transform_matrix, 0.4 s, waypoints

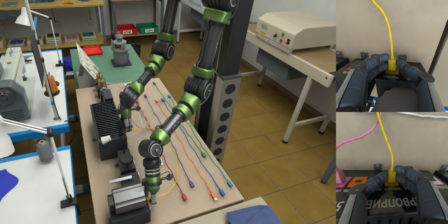R 438 22 867, 4 11 -99, -16 98 10, 14, tips 0 -16 145, 12 15 146, -12 15 146. L 435 478 853, 4 -12 -99, 8 99 -12, 14, tips 0 16 145, 12 -14 146, -12 -15 146. Base. Camera 630 1125 1768, -30 -76 -58, -94 34 4
right matrix: -0.986 -0.160 0.040 0.438 -0.155 0.982 0.107 0.022 -0.056 0.099 -0.993 0.867; gripper: 0.014; thumb: 0.000 -0.016 0.145; index: 0.012 0.015 0.146; middle: -0.012 0.015 0.146
left matrix: -0.996 0.078 0.037 0.435 0.073 0.990 -0.120 0.478 -0.046 -0.117 -0.992 0.853; gripper: 0.014; thumb: 0.000 0.016 0.145; index: 0.012 -0.014 0.146; middle: -0.012 -0.015 0.146
base: 0.000 0.000 0.000

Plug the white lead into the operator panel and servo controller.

right matrix: -0.996 -0.080 0.048 0.423 -0.075 0.993 0.095 -0.004 -0.055 0.091 -0.994 0.894; gripper: 0.026; thumb: 0.000 -0.023 0.146; index: 0.012 0.021 0.147; middle: -0.012 0.022 0.146
left matrix: -0.999 0.002 0.052 0.419 -0.003 0.994 -0.108 0.467 -0.052 -0.108 -0.993 0.880; gripper: 0.026; thumb: 0.000 0.023 0.146; index: 0.012 -0.022 0.147; middle: -0.012 -0.022 0.146
